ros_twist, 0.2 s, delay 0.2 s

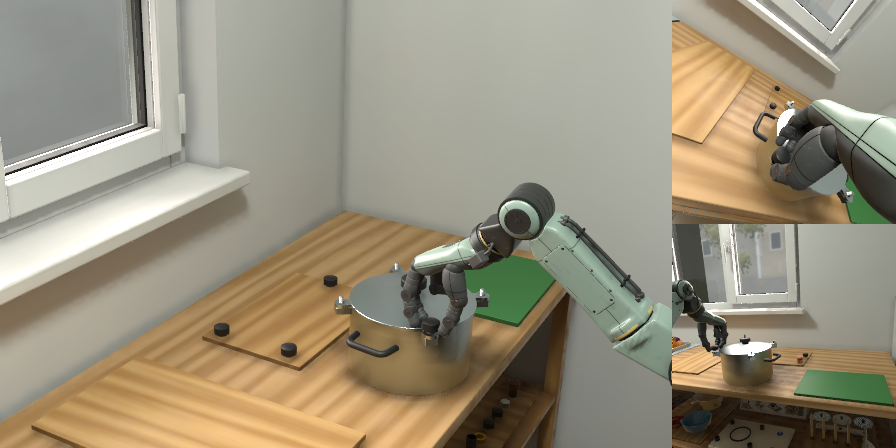R 445 139 939, 5 5 -100, 99 10 5, 32, tips 19 31 148, 31 82 151, 8 82 149, -13 50 71. Base. Camera -447 1210 1662, 67 -64 -37, -68 -73 2

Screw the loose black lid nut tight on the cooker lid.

twist: {linear: {x: 0.002, y: -0.001, z: -0.004}, angular: {x: -0.24, y: -0.12, z: 1.30}}
gripper: {position: 0.031}
thumb: {thumb_x: 0.000, thumb_y: 0.000, thumb_z: 0.000}
index: {index_x: 0.000, index_y: 0.000, index_z: 0.000}
middle: {middle_x: 0.000, middle_y: 0.000, middle_z: 0.000}
ring: {ring_x: 0.000, ring_y: -0.005, ring_z: 0.005}
cmd_vel: {linear: {x: 0.000, y: 0.000}, angular: {z: 0.00}}
